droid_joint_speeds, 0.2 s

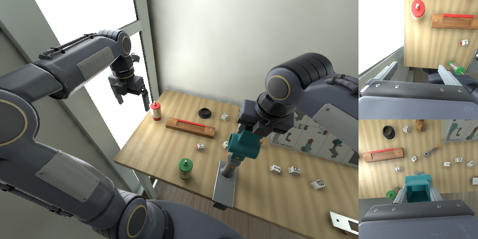R joints -33 6 10 97 -26 81 45, 371 -82 1172, 26 0 -97, 0 -100 0, 50. L joints 2 2 -3 88 -20 89 -5, 383 343 1144, 0 0 -100, 0 -100 0, 110. Torso joints 508. Base. Camera 46 28 1520, 63 23 -74, 35 -94 0

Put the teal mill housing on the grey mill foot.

[0.02, 0.00, -0.01, 0.15, -0.01, -0.15, 0.04, 0.64, 0.00, 0.00, 0.00, 0.00, 0.00, 0.00, 0.00, 0.00, 0.000, 0.000, 0.000, 0.00]
